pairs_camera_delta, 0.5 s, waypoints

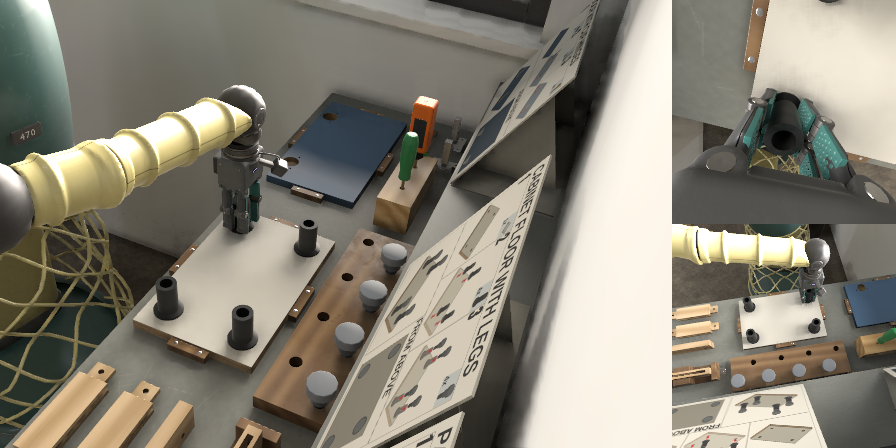R -181 -15 1337, -8 77 64, -38 57 -73, 30. Camera 894, 9 -77 -63

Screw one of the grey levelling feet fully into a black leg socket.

position x=+0 y=+0 z=+0 grip=+36
